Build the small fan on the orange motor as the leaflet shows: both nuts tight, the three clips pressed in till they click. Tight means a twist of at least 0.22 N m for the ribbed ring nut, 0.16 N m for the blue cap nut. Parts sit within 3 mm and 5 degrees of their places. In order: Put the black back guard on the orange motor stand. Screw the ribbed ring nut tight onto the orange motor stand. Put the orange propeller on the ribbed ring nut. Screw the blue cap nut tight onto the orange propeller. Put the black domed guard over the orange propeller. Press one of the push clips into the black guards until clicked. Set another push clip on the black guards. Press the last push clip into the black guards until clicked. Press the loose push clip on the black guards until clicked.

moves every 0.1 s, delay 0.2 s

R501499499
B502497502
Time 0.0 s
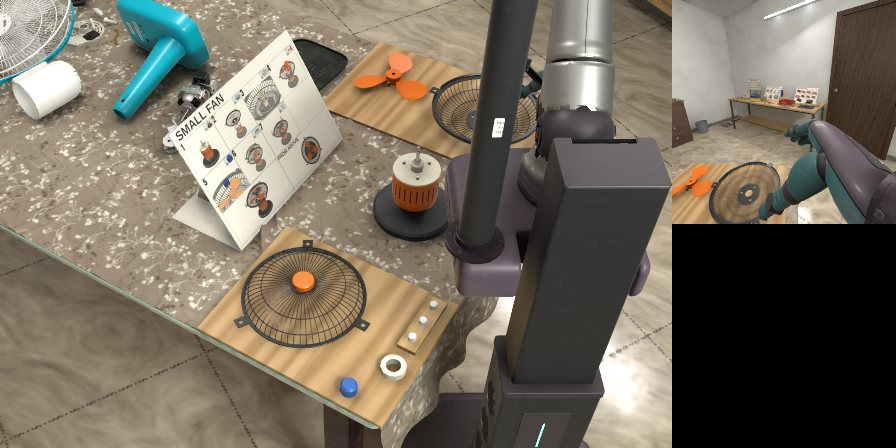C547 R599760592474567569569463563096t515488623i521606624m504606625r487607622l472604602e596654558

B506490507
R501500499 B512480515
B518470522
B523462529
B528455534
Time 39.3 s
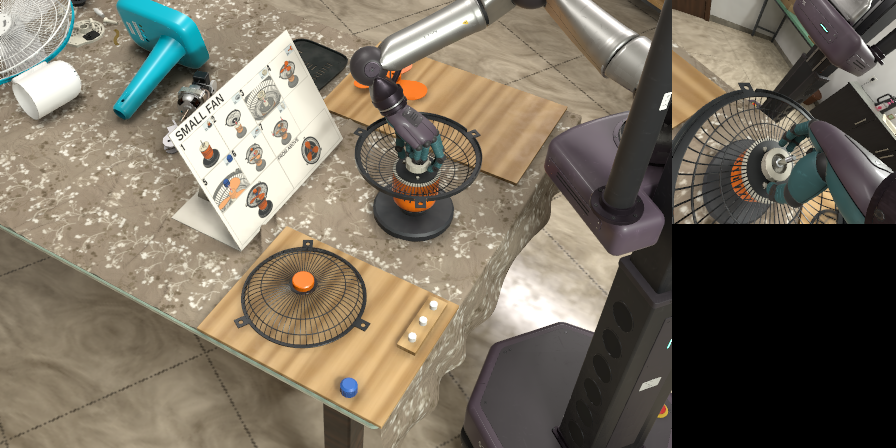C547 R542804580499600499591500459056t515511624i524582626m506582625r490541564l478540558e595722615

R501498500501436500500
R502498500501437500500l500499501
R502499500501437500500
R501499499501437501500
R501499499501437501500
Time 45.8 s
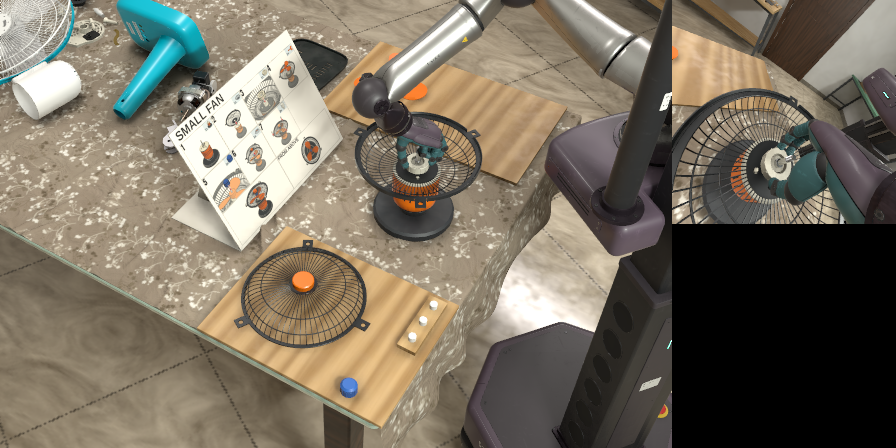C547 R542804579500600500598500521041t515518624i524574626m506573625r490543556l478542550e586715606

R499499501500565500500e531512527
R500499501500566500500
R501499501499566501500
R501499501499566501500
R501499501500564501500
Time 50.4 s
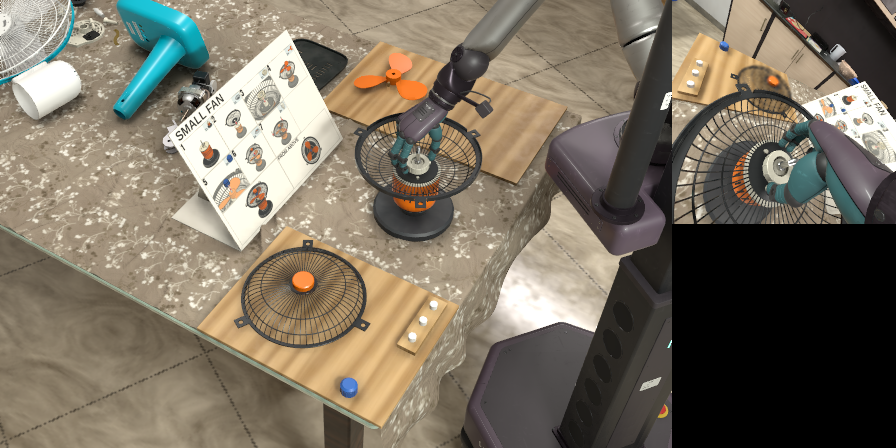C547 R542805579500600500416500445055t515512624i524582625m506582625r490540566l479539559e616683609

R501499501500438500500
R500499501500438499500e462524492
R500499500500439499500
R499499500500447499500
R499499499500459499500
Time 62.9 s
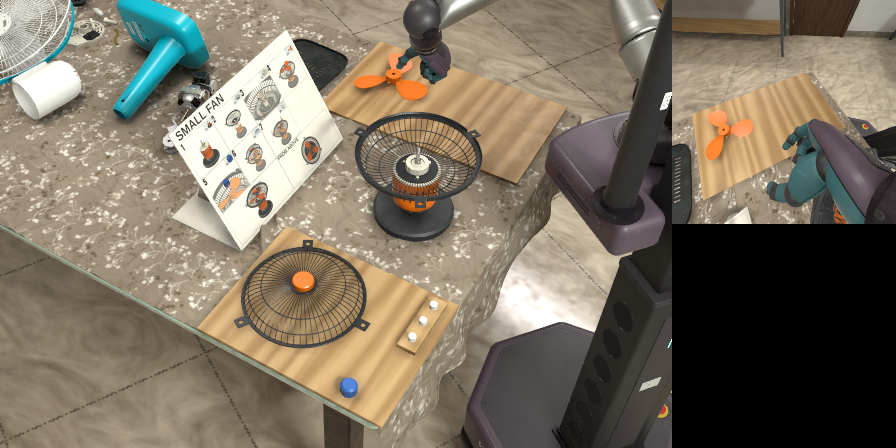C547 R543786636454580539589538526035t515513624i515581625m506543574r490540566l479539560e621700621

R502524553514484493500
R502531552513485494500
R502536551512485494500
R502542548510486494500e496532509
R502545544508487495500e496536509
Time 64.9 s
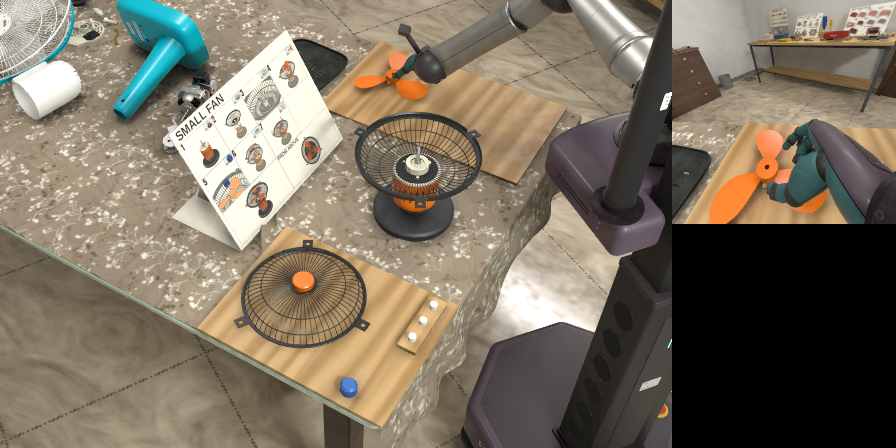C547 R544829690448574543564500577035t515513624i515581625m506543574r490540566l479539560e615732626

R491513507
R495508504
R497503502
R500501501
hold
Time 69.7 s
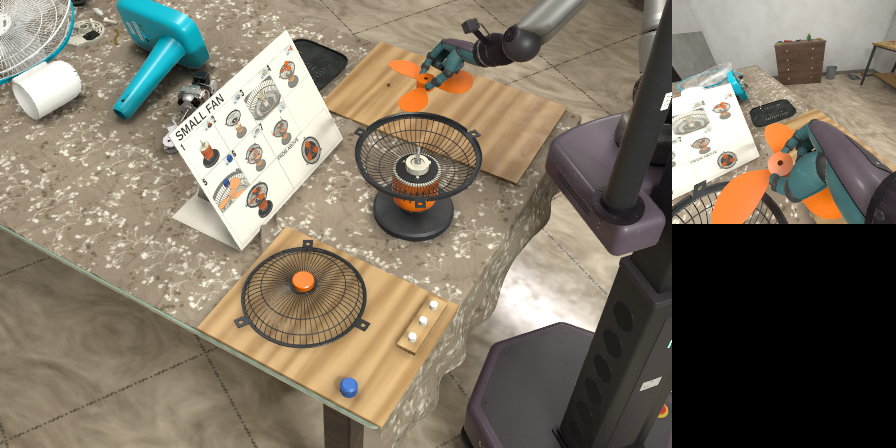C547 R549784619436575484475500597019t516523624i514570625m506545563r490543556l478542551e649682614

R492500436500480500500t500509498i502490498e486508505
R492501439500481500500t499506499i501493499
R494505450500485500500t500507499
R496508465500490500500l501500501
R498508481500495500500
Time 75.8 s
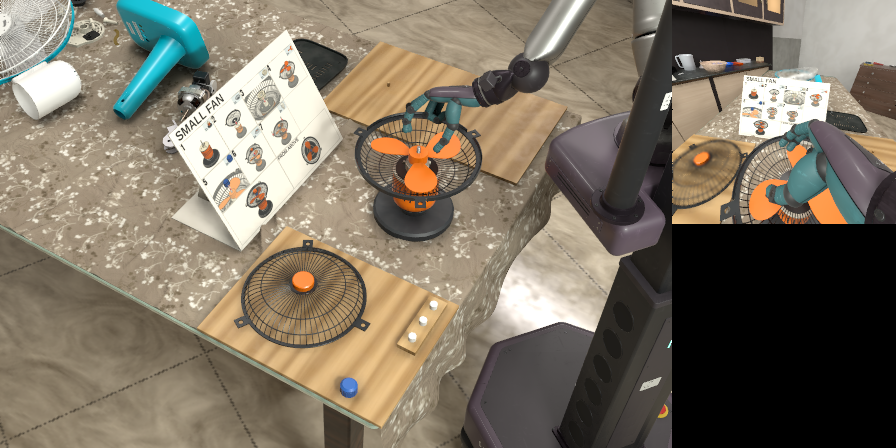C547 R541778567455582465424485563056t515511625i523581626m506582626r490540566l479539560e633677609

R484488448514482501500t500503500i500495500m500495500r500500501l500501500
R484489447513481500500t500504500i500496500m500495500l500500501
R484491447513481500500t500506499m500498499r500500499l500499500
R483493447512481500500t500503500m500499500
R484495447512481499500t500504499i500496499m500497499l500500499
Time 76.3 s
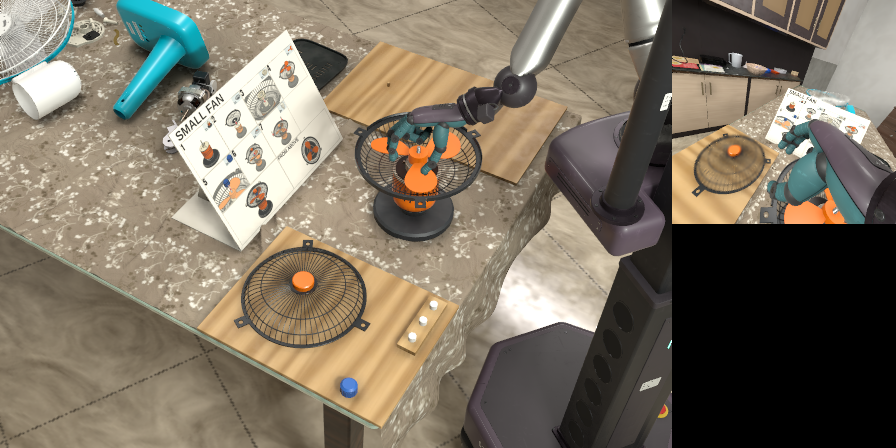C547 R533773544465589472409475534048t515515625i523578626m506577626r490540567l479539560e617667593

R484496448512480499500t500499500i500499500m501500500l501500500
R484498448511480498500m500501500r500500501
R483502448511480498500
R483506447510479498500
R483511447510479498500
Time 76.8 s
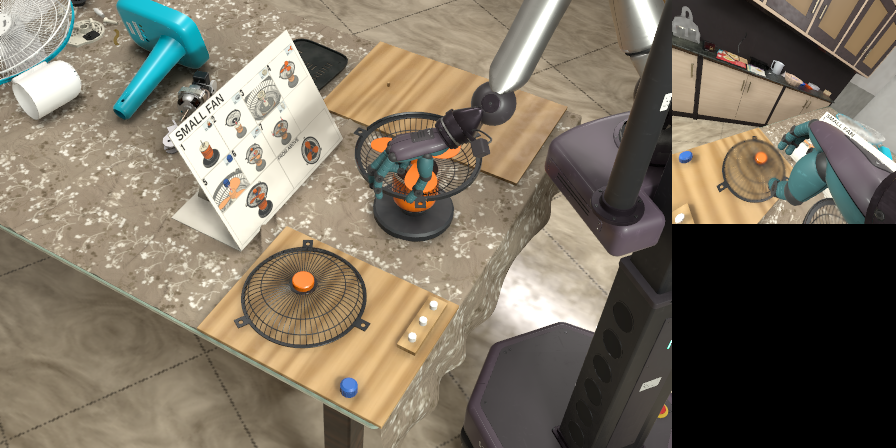C547 R525772523473594479404474503044t515518624i523576625m506576625r490540566l479539559e605663576

R484518448510479497500
R484524448509480497500
R484531449508480497500
R484537450508480497500
R485543453507481496500
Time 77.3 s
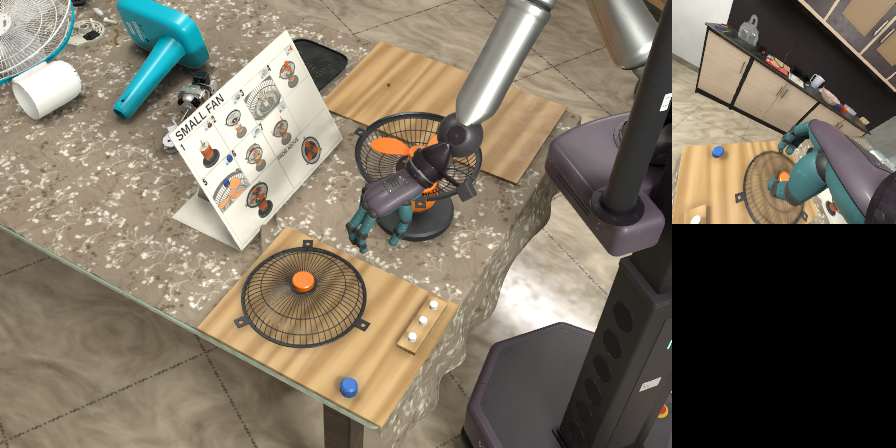C547 R516780497485598488408481465045t515517624i523576626m506577625r490540566l479539560e591667559

R486547456506482496500
R488551461505484497500
R489554464505485497500
R489555466504486497500
R490554468504487497500
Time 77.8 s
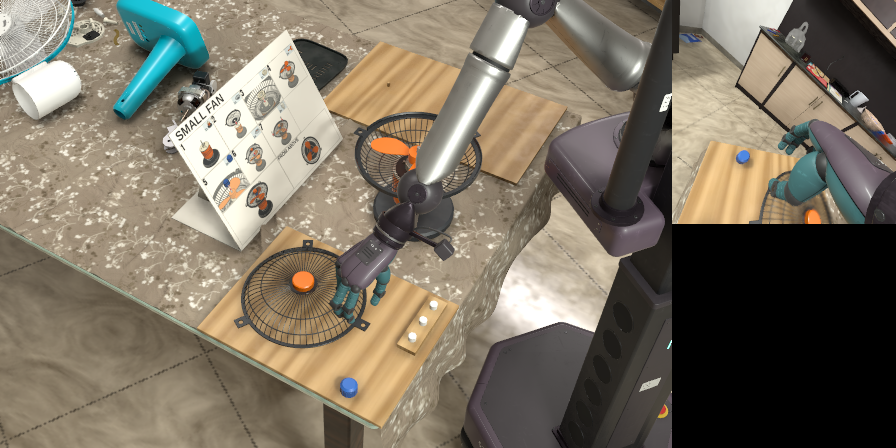C547 R509801478494600495421492439045t515517624i523576626m506577625r490540566l479539560e574682541

R491547473503489497500
R494537479502491498500
R496523486501494499500
R498513493
hold
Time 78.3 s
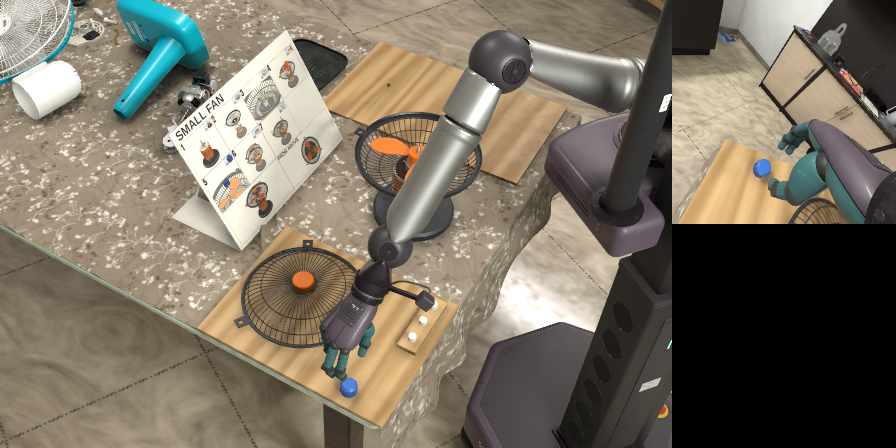C547 R504822465500600500433500426045t515517624i523576626m506577625r490540566l479539560e565702527

R500501500
hold
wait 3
R501499502
hold
hold
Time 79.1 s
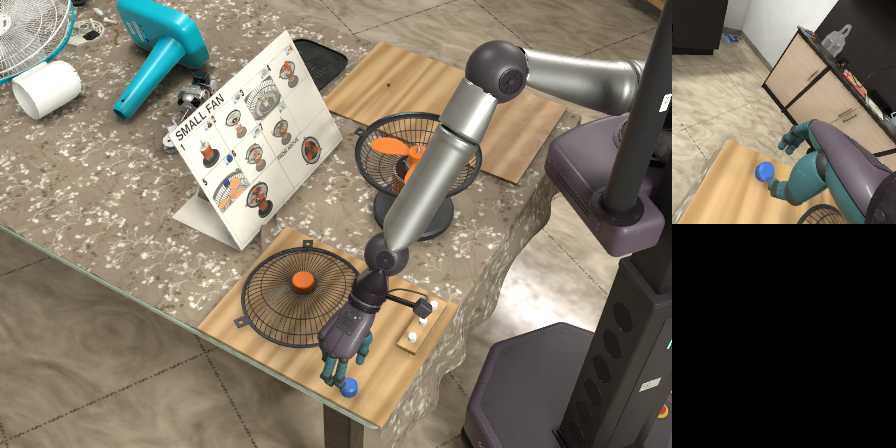C547 R504824464500600500434500425045t515517624i523576626m506577625r490540566l479539560e564706525

hold
R501508500
R500516500
R500525501
R500527501
R501524501
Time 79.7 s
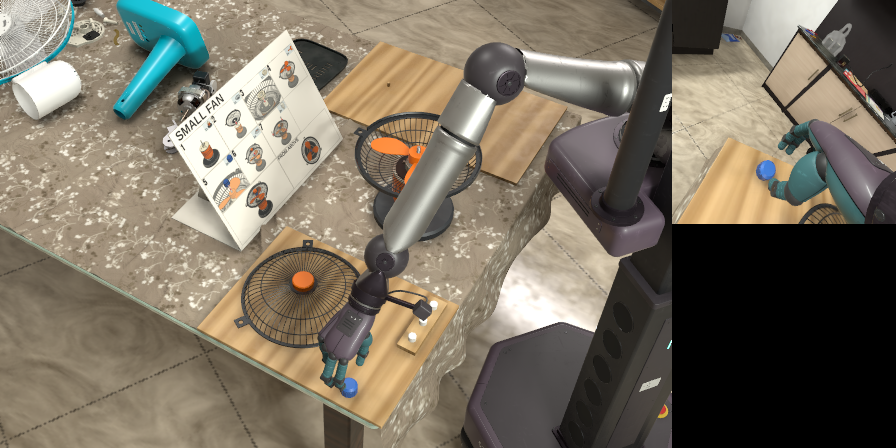C547 R504826464500600500434500425045t515517624i523576626m506577625r490540566l479539560e563708526

R501518500500500500500
R501510500
R501505500
hold
hold
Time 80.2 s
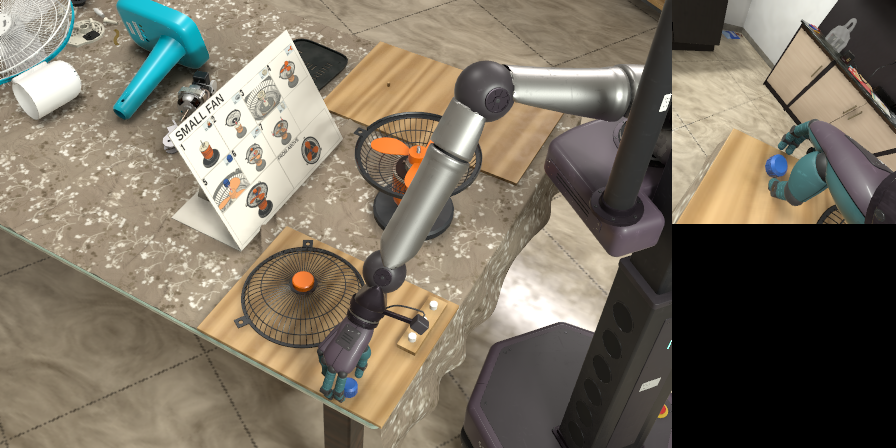C547 R504836464500600500434500425045t515517624i523576626m506577625r490540566l479539560e560717526

hold
Rt500505500i500494500m500495500
hold
Ri500494500m500495500
Rt500504500i500494500m500495500
Ri500494500m500495500
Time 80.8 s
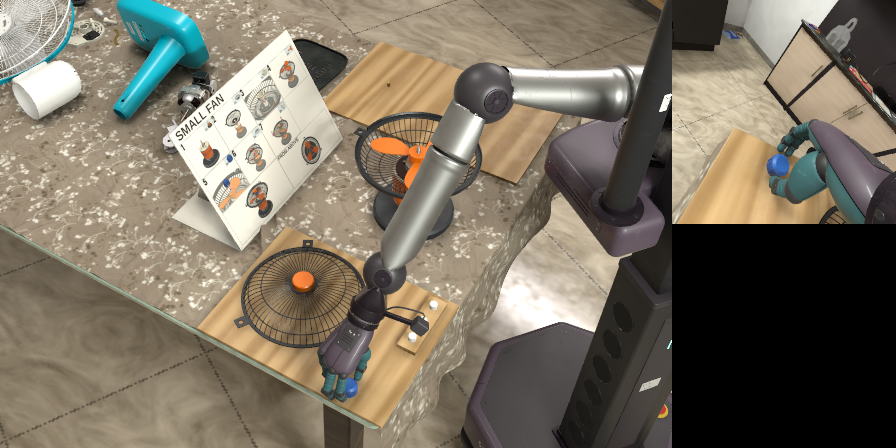C547 R504837464500600500434500425036t515521624i523571626m506573625r490540566l479539560e560717526

Rt500503500i500494500m500495500
Rt500504500i500494500m500495500
R501499501t500499500i500499499m500495500
R501496501i500500499m500495500
R501491501t501507499i500495499m500499499r500500499
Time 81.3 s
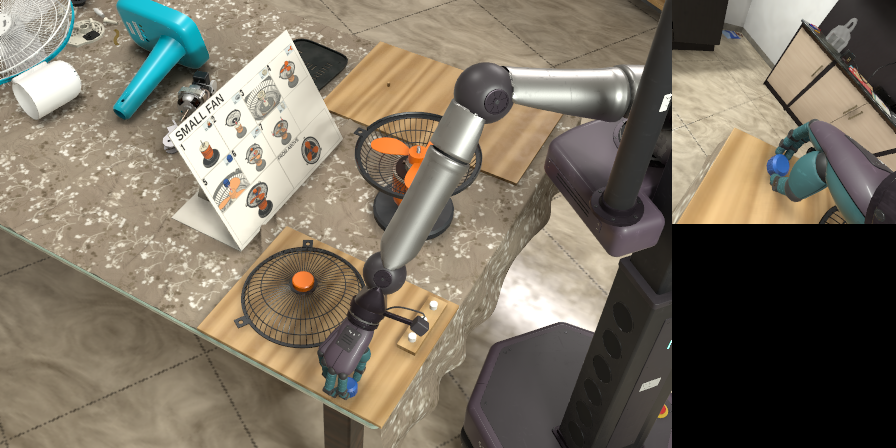C547 R504837464500600500434500425027t515524624i524564626m506566625r490540566l479539560e560717526

R501484501t501517496i499491498m500497498r500500497l500500498
R501479500t501520495i499490497m500496497l500500497
R501478500m500494497r500500497l501500497
R501481500t502517496i498490497m500493497r500500497l501501497
R501487500r500500497
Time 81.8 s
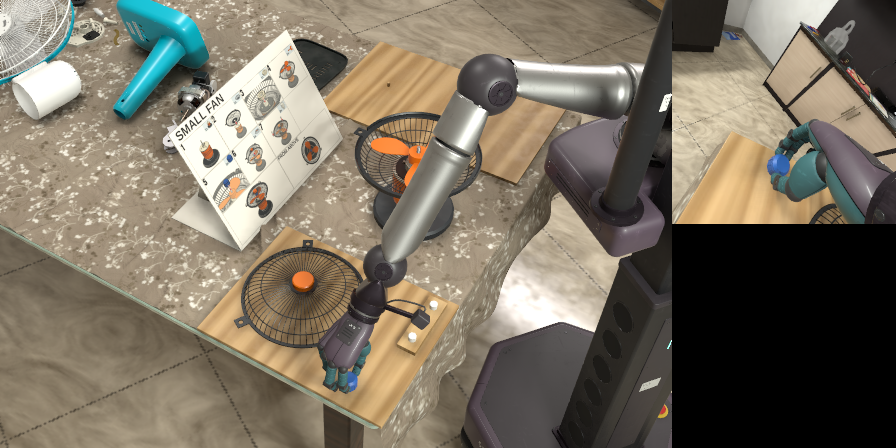C547 R504832464500600500434500425024t514525624i524563625m506565625r490540564l479539557e561713526

R501492500r500500497l500500498
Rt503518496i498489497m500492498r500500497l500500498
Rt503518495l500500498
Rt503519495r500501497l500501498
Rm500492497
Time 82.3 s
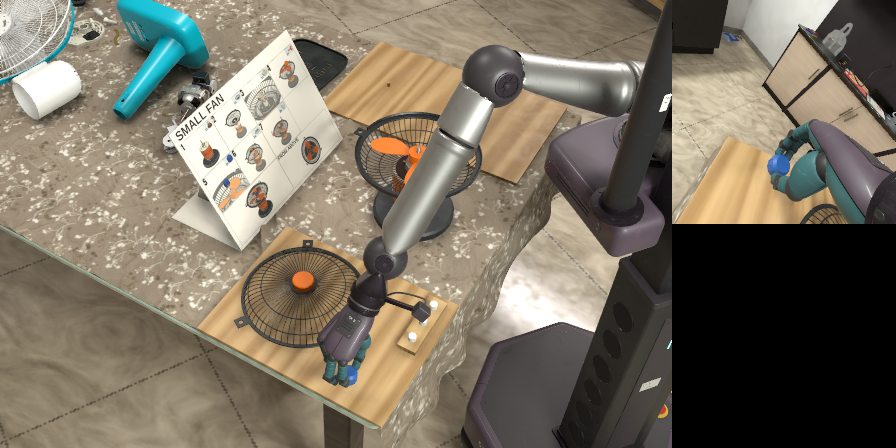C547 R504827464500600500434500425024t514525624i524563625m506564625r490540560l479539554e563708526

Rt502520494i498488496l500501499
R502498502500499500500t502521494r499501499l500501499
R504493511500495500500e499495512
R508485523500490500500i498487496m499491496r500502499l500501499e498489527
R511477536500484500500t503522494
R514470544500480500500t503523493
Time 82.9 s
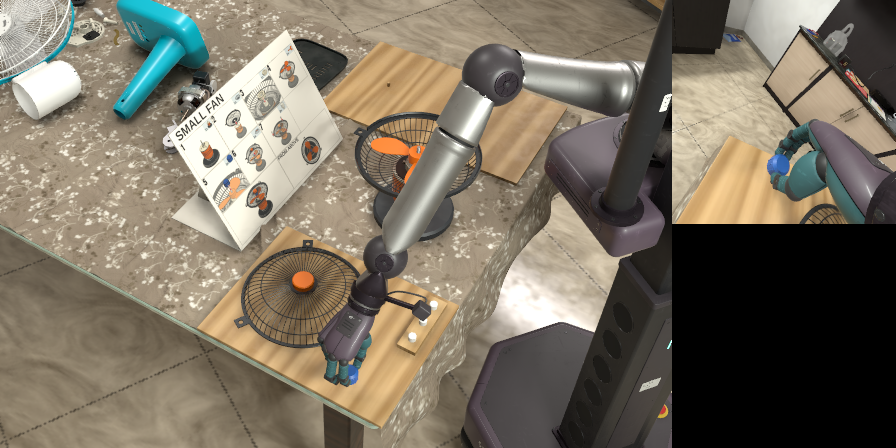C547 R504827465500600500436500423023t515525624i524563626m507564625r490541557l478541551e563708527

R516468550500478500500
R517467551500477500500
R517467551500476500500
R516467551500476499500
R516467551500476499500e516480535
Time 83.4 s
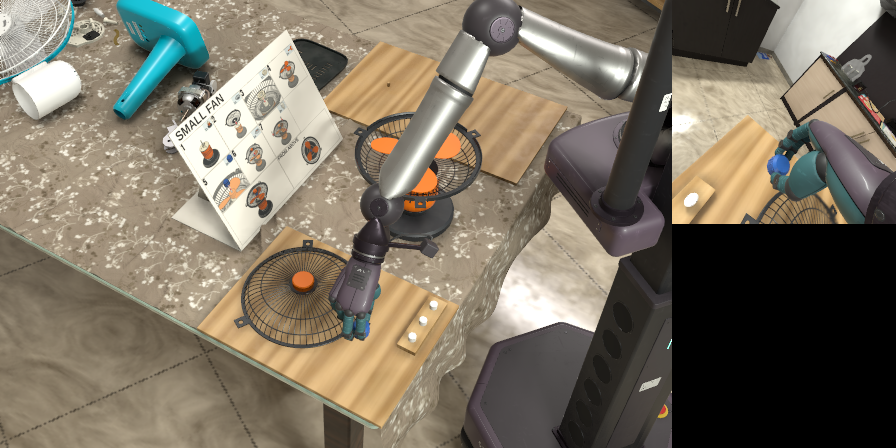C547 R510814484499600500461500408023t515526624i524563626m506564625r490543556l478542551e565698549

R516468551500477499500
R517468551500477499500
R517470552501477499500
R517473553501476499500
R517476553501476500500
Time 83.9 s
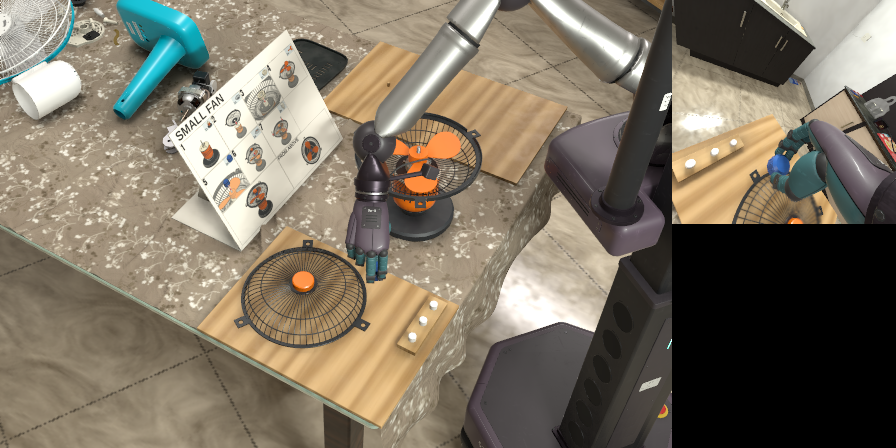C547 R518800506499600500496500400023t515526624i524563626m506564625r490543556l478542551e573689566

R517479554500476499500
R517481555500477499500
R517484555500477499500i497486495
R518486556501477500500e510497513
R519490557501476500500
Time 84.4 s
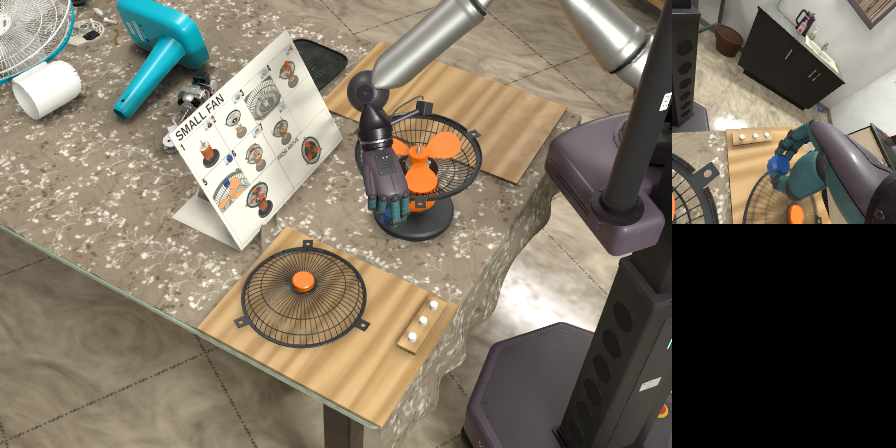C547 R525790530499600499532500405023t515526624i524563626m506564625r490543556l478542551e580685577

R519492558501476499500
R519495559501477499500
R518497559501477499500
R518498559501477500500
R518499557501477499500
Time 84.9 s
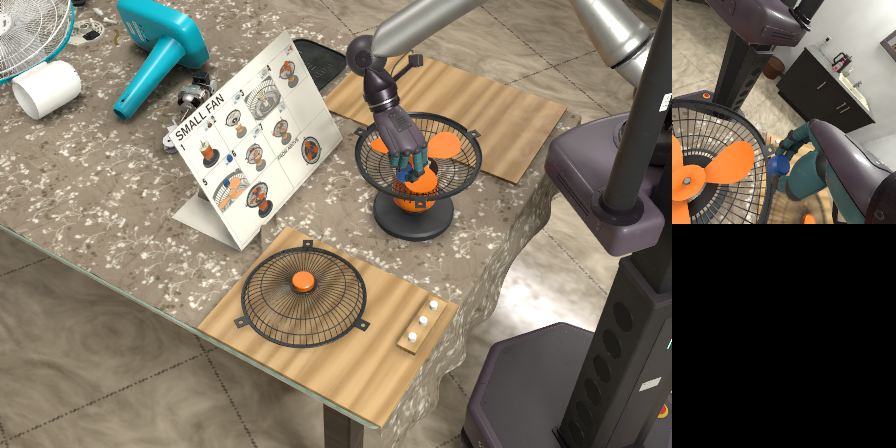C547 R534785556499600499564500423023t515526624i523563626m506564625r490543556l478542551e586684584

R516503548501481499500
R512507534501486499500
R507508519
R503505508501497500500
hold
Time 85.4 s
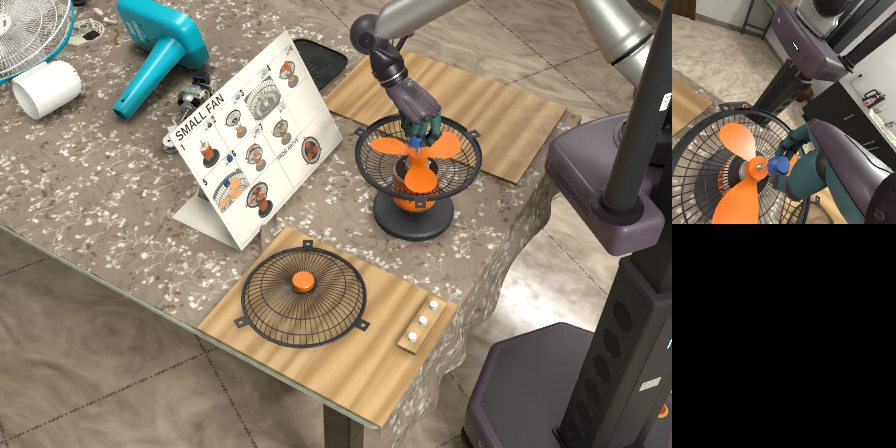C547 R541786578500600499584500446023t515526624i523563626m506564625r490543556l478542551e589685590

hold
hold
Rt502522493m500492497
hold
R502500498
hold
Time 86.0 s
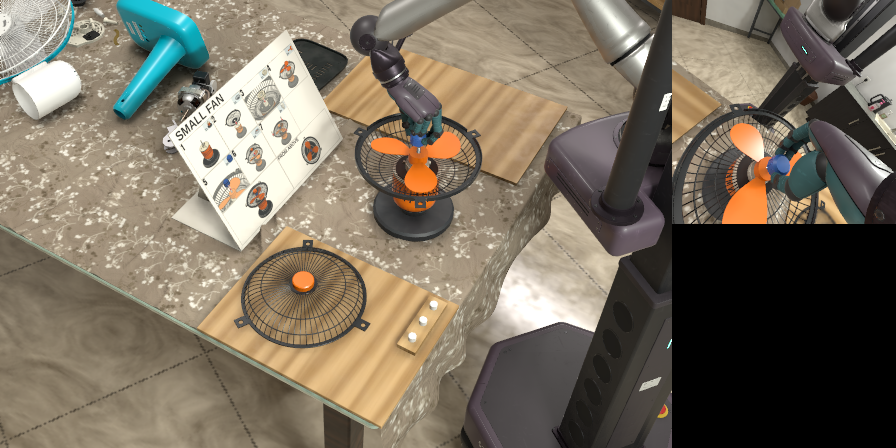C547 R542787580500600500586500448023t515526624i523563626m506564625r490543556l478542551e589686591

hold
hold
R502502499
R502506499
R503511499
R503513499
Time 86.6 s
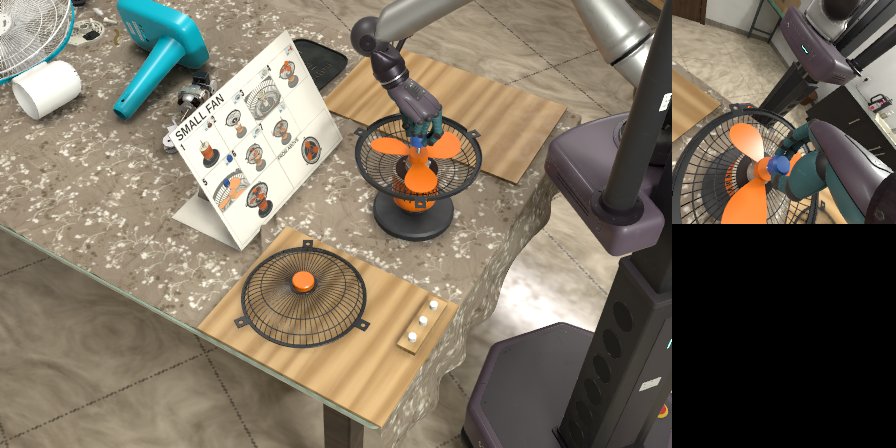C547 R542788580500600500586500448023t515526624i523563626m506564625r490543556l478542551e589686591

R502511499
R501507499501501500500
R501503499500508500500
R501500498500517500500
R501500498500535500500e512494509
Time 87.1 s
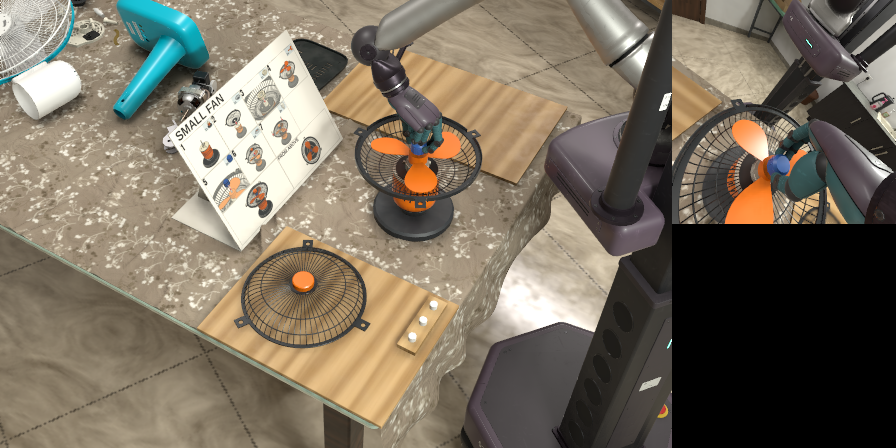C547 R542793580500600500585500447023t515526624i523563626m506564625r490543556l478542551e587689592

R501500498500551500500
R501500498500561501500
R501500498500565501500
R500500498499566501500e536476508
R500500498499566501500
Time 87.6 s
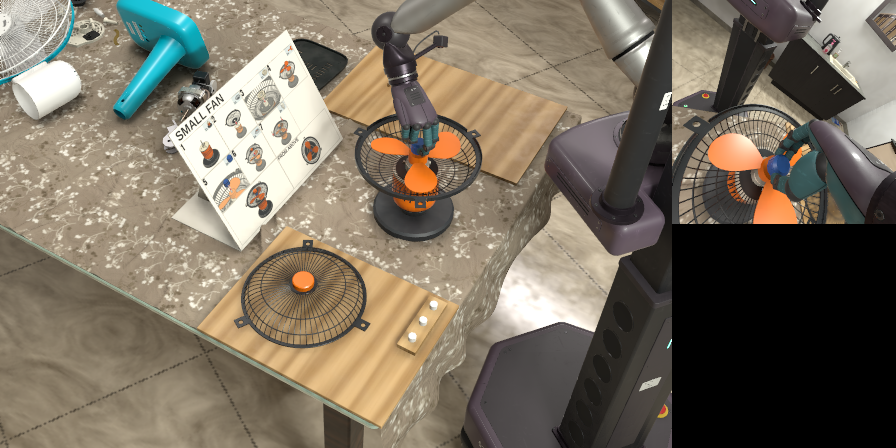C547 R542793580500600501535501406023t515525624i523562625m506564625r490543556l478542551e594685596

R500500498499565501500
R500499498500565501500t502523493m500494498
R499499498500565501500
R499499499500565501500
R499500499500563501500
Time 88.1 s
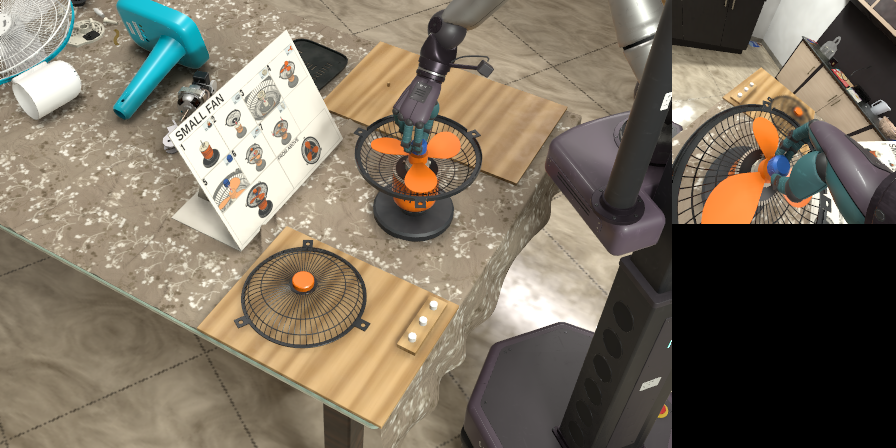C547 R542793579500600500438500422023t514524624i523561625m506563625r490543556l478542551e610674597

R501500499500561500500
R501500500500561500500e514519528
R500500500500562500500e496521520
R500499500501564501500t506523494m500492498
R500499500501565500500e460515494
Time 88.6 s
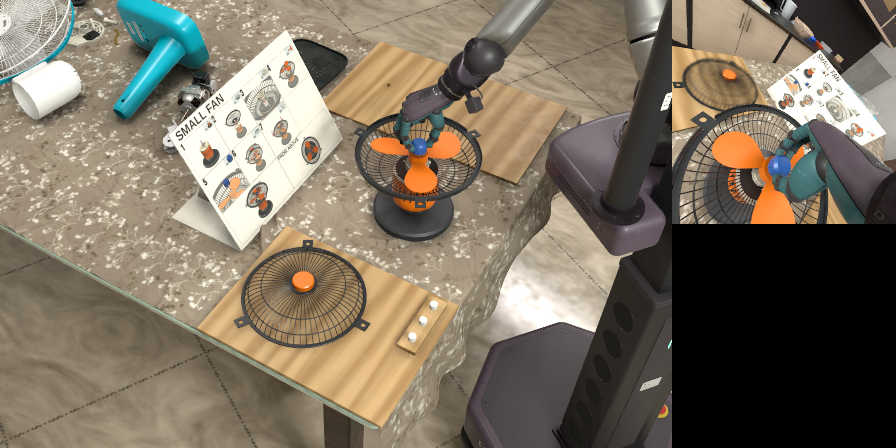C547 R542793579501600500400501499023t512525624i523561625m506564625r490543556l478542551e622673602

R500500500501565500500
R500500499500565500500
R501500499501565500500
R501500499501565500500
R501500499500565499500e460525487
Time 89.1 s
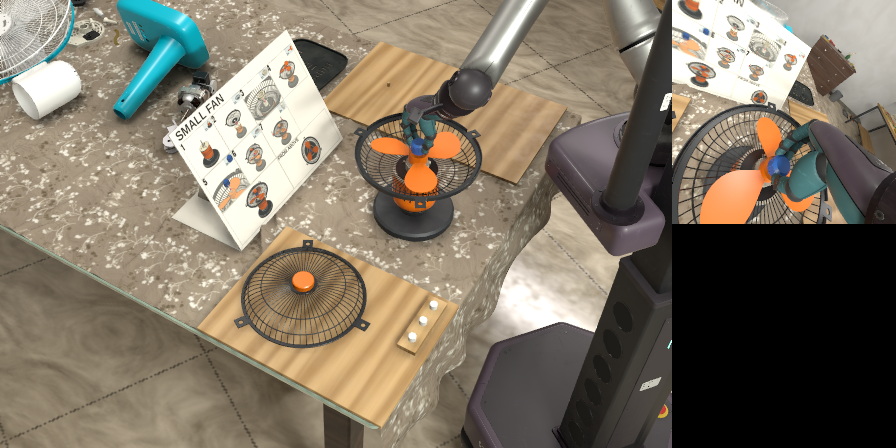C547 R541793580499600499455500589023t514525624i523562625m506564625r490543556l478542551e607680601

R501500499500565499500
R502500499500565500500
R502500498500565500500
R502500498500565500500
R502500498499565500500
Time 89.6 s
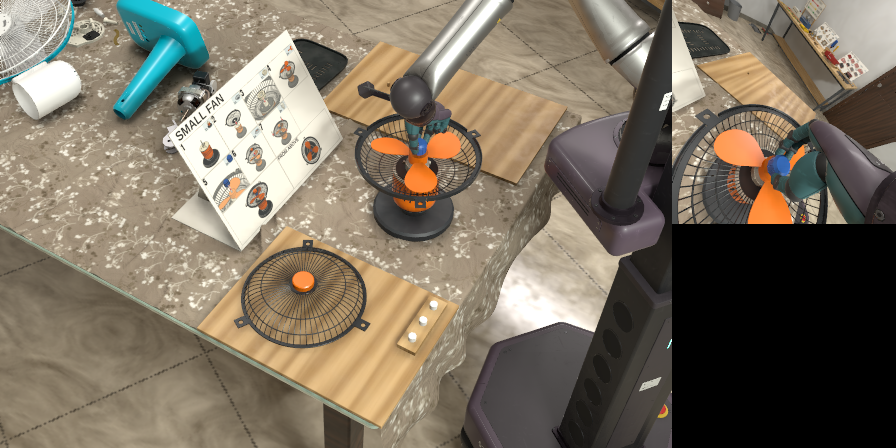C547 R542793581500600500544500590023t514525624i523562625m506564625r490543556l478542551e590689596

R502500498499565500500
R502500498499565500500e505521519
R502500498500565500500
R501500498500564500500
R501500498500557501500e521507524
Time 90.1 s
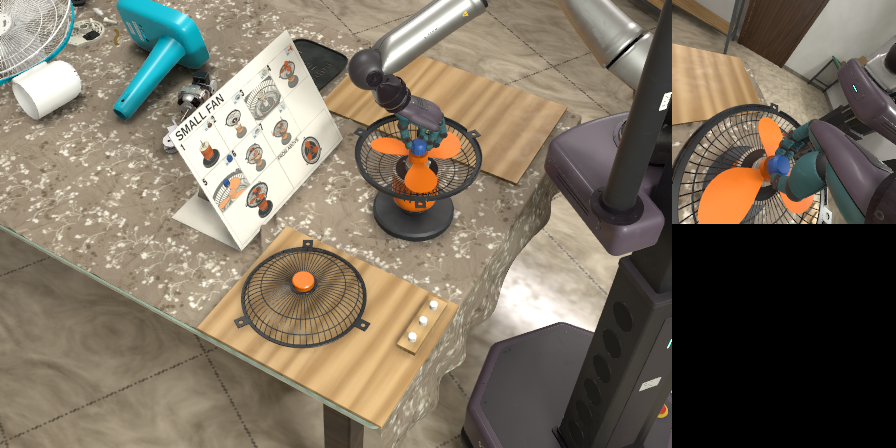C547 R542793580500600500600500499023t515525624i523562625m506564625r490543556l478542551e587698599

R501500498499546501500e524511527
R501500499499529501500e519512522
R501500499499514500500
hold
hold
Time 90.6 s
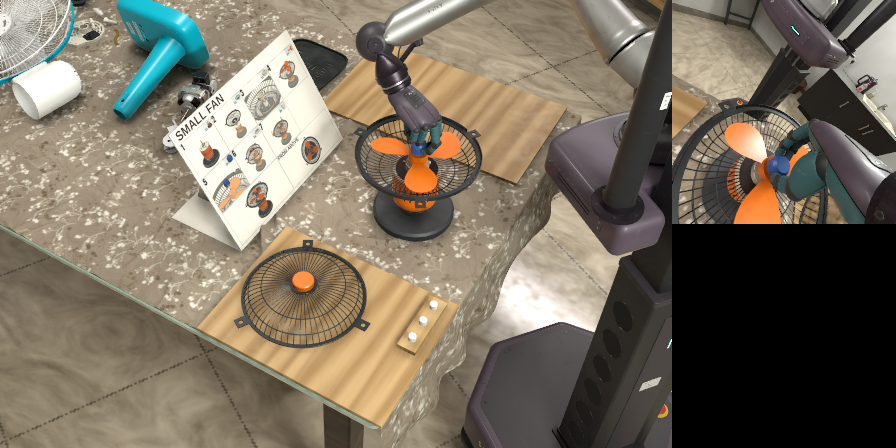C547 R543793580500600500576500435023t515525624i523562625m506563625r490543556l478542551e596703610

hold
Rt502514497i499491497m500496498
R500500500500497501500t500502500i500498500m500499500
R500500500500492501500t500498500i500502500m500502500
R500499500501486500500t500497500i499504500m500504500
R500500500501475500500t500493500i500510500m500509500r500499501l500499501
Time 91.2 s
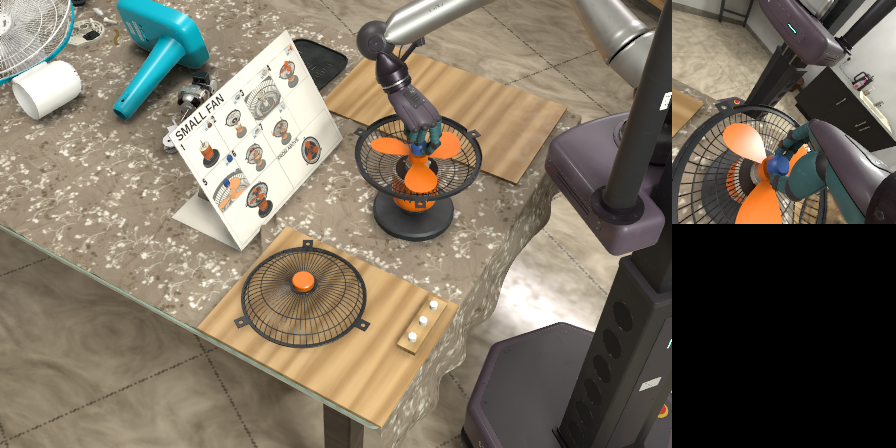C547 R542793580500600499574500433025t515524625i524563626m506564626r490543556l478542551e597704611

R500499500501463500500i500511500m500509500r500497503
R501499500500451500500t500499500i500508499m500505500r500498506l501498505
R501499500500443500500i500502500l500499504
R501499500500439500500i500499500r500500503
R500499499501437500500r500500502l500499504
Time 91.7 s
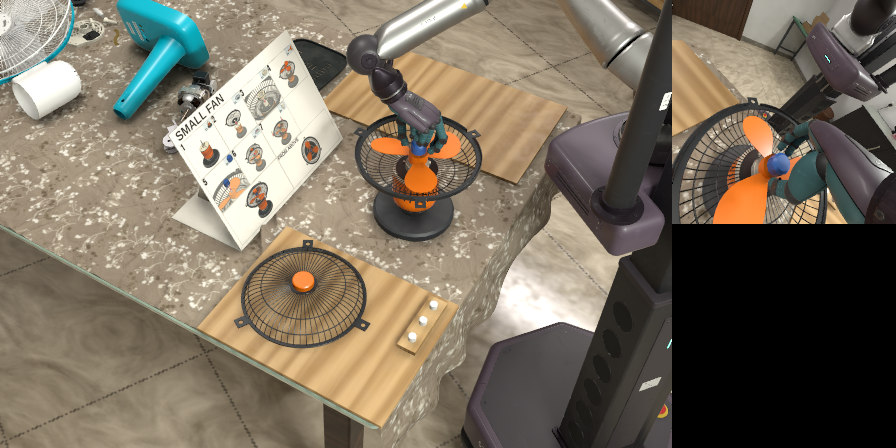C547 R542793580500600500598500478041t515518625i524575625m506574625r490540560l478540554e591704606

R500499499501437500500r500500502l501499504
R500498499501437500500r500500502l501499503
R500498499501437500500r500500502
R501498499501437500500r500500502
R501499498500437501500
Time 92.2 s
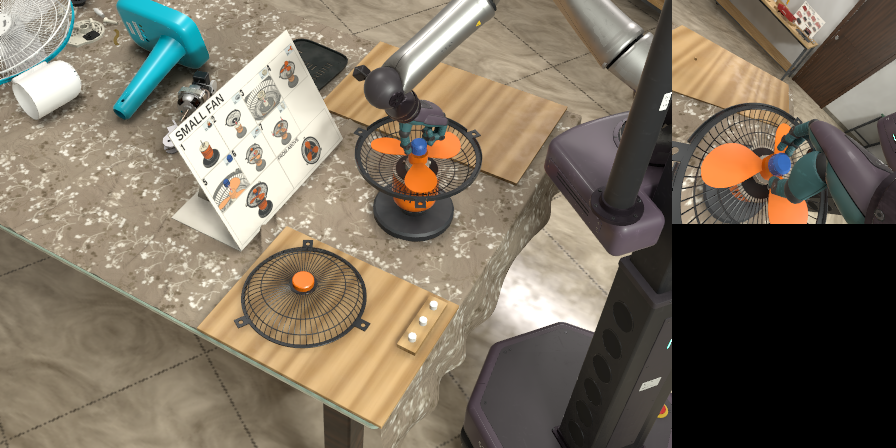C547 R541793580500600500573500569039t515520625i524574626m506574625r490540564l479539559e587699600

R502499498500437500500e526480510
R502499498500437500500
R502499498501438500500
R502499498500438501500
R502499498500437501500e550487521
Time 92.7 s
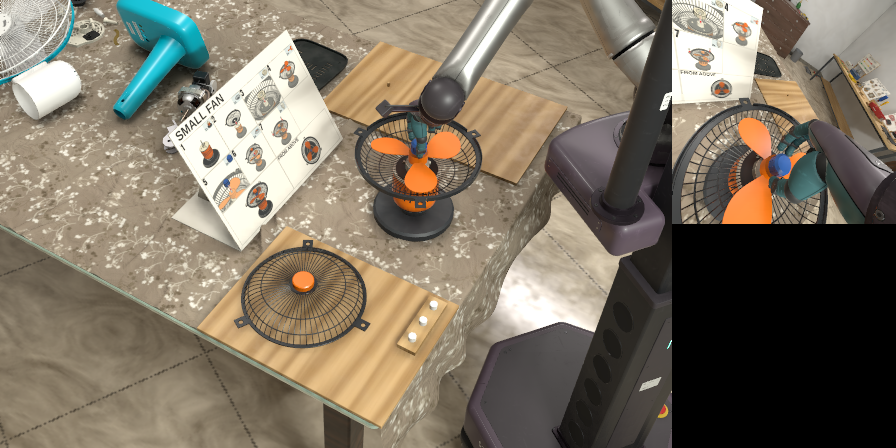C547 R541793580501600500483500598039t515520625i524574626m506574625r490540566l479539559e597689602

R503499499499437501500
R503499499499438501500
R503499500499440501500e544488509
R502500500500441500500
R502500501499445500500
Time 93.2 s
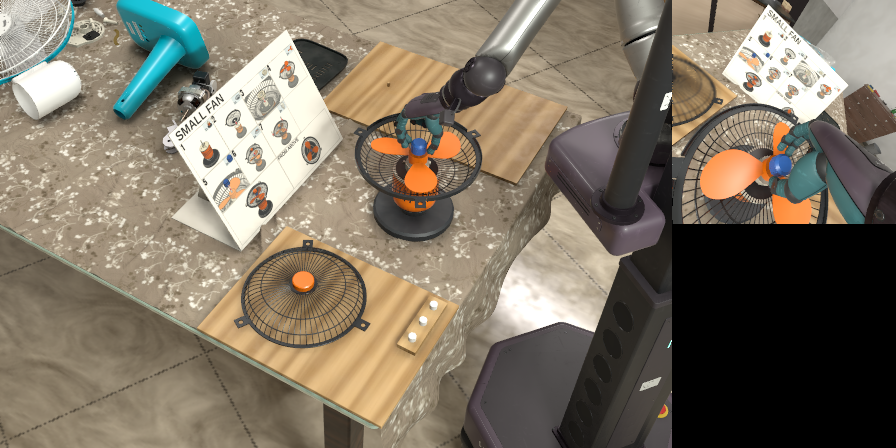C547 R542793579501600500413501549039t515520625i524574626m506574625r490540566l479539559e618682609

R500498501499448502500
R499496501499450502500e472475458
R499496501499446501500e470491472
R502498502499442499500e469506487
R503499503500439499500
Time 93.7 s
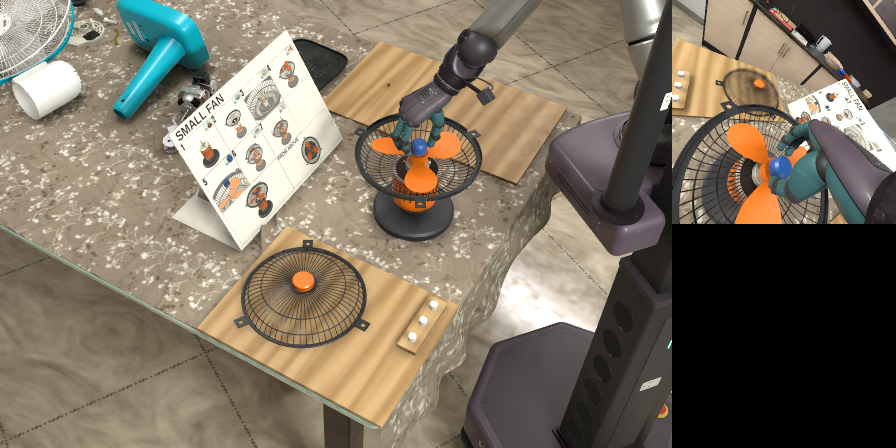C547 R542793579499600501409500458039t515520625i524574626m506574625r490540566l479539559e618670597

R503499503500438499500
R502499502500438499500e466525503
R501500501500438499500
R500500501500438499500
R500500501500437499500
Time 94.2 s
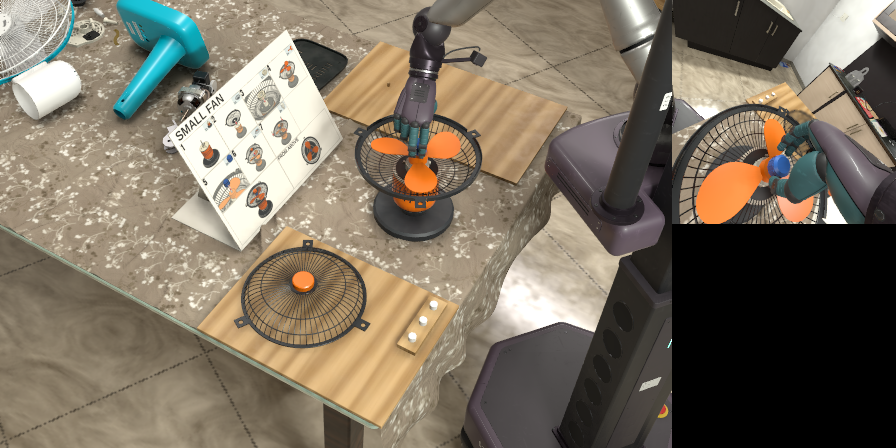C547 R543793580499600500483500402039t515520625i524574626m506574625r490540566l479539559e605676595

R499499501500437499500e464523486
R499499500500437500500
R498499499500438500500
R499499499501441500500
R499499499501449500500
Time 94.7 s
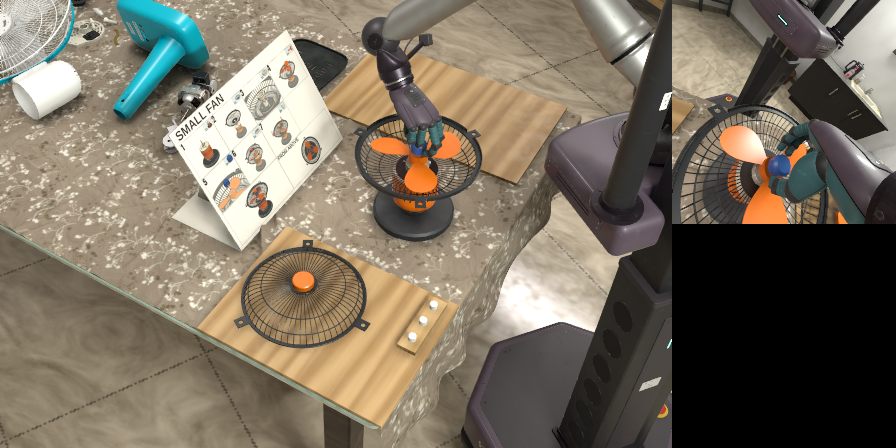C547 R543793580499600500573500431039t515520625i524574626m506574625r490540566l479539559e590686592

R499499498501461500500e491505492
R499499498500478500500
R500500499
hold
hold
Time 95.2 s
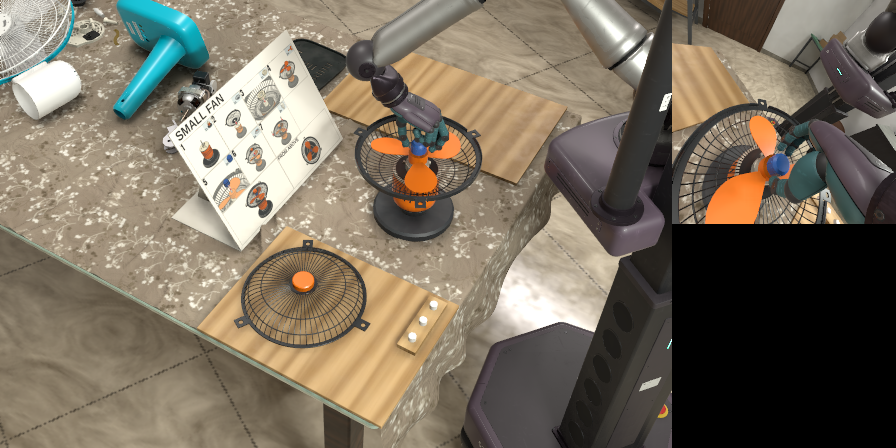C547 R542793580500600500599500486039t515520625i524574626m506574625r490540566l479539559e584688587

hold
Rt500505500i500494500m500495500
R501499499500501500500
R501499499500503500500t500505500i500494500m500495500
R501499499500506500500t499505500i500494500m500495500
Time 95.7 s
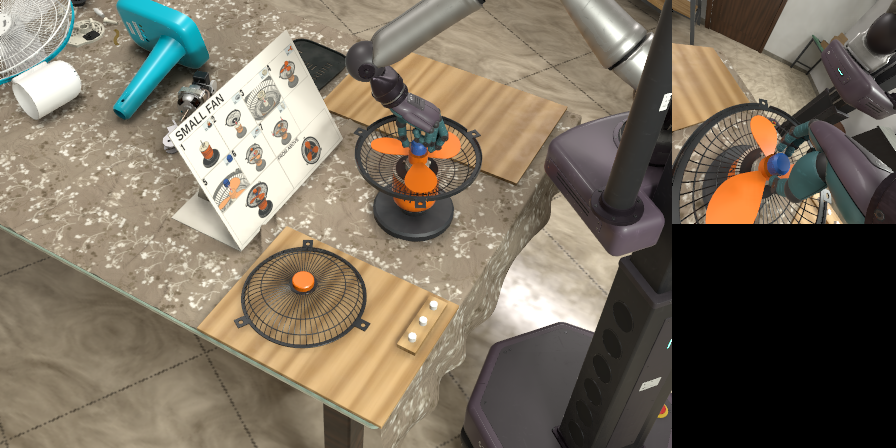C547 R542793580500600500599500488034t515522625i524571626m506571625r490540566l479539559e584688587

R502499500500513500500t499504500i500494500m500495500
R502500500500523500500t500501500i500498500m500499500
R502500499500538500500t501509498i499495498m500496498r500500499l500501499
R501500499500552500500t503518495i498492497m500492496r500500497l500501498
R502499499500561500500t504524492i498489496m500489495l501500497
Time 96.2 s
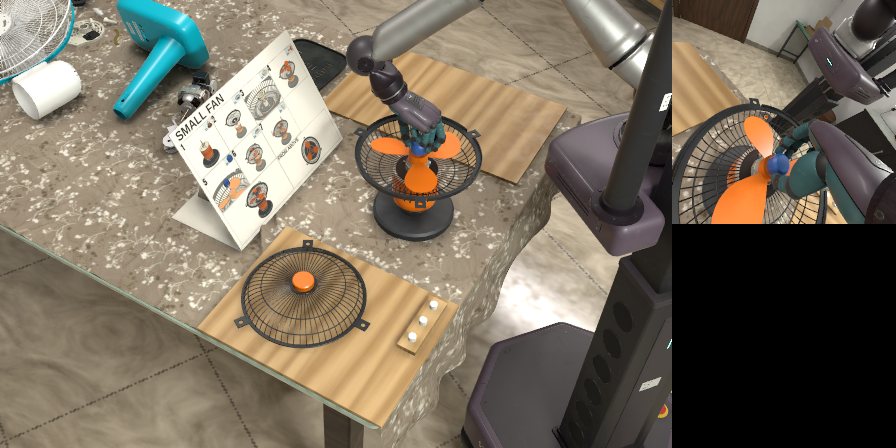C547 R542793580500600500596500473026t514525625i524566626m506567626r490540566l479539559e585689589

R502499499500564501500r500500497l501500497
R502499498500565501500i498488496m499489496r500500497
R502498498500565501500t503523493i498488497l500500498e535477512
R502498498499565501500r500500497l500500498
R502498498499565501500
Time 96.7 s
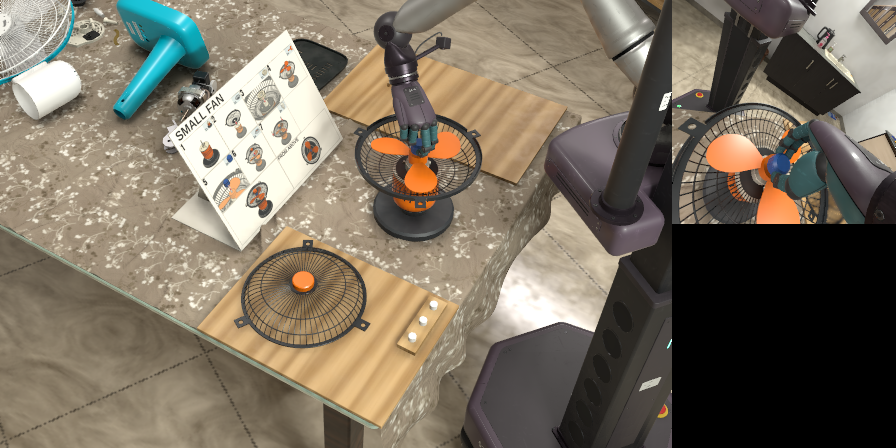C547 R542793580500600501529501404023t515527624i524565625m506565625r491540561l479539555e595685597

R502498498499565501500r499501497l500501498e535474497
R501498498500564500500
R501498497500564500500
R500499497500564501500m501491497r500501499l500501499
R501499498501564501500
